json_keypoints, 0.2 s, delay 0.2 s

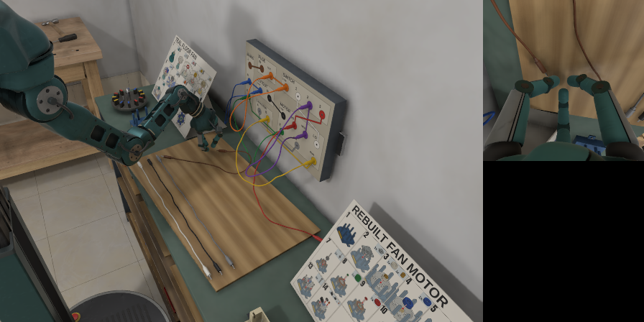R 569 217 908, 12 0 -99, -94 32 -11, 16, tips 0 -16 153, 14 8 153, -14 8 153. Base. Camera 121 -834 1766, 38 67 -63, 88 -48 2
{"arm": {"points": [554.4, 216.7, 1027.5, 585.3, 210.8, 910.3, 551.7, 222.3, 906.3], "thumb": [0.0, -16.4, 152.7], "index": [14.0, 8.1, 152.9], "middle": [-13.9, 8.0, 152.6]}, "base": [0.0, 0.0, 0.000]}

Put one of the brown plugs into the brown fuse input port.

{"arm": {"points": [554.6, 217.1, 1028.1, 584.7, 212.1, 910.9, 554.8, 222.2, 907.1], "thumb": [0.0, -12.4, 152.7], "index": [15.0, 9.1, 152.9], "middle": [-10.9, 6.0, 152.6]}, "base": [-0.1, 0.0, 0.000]}
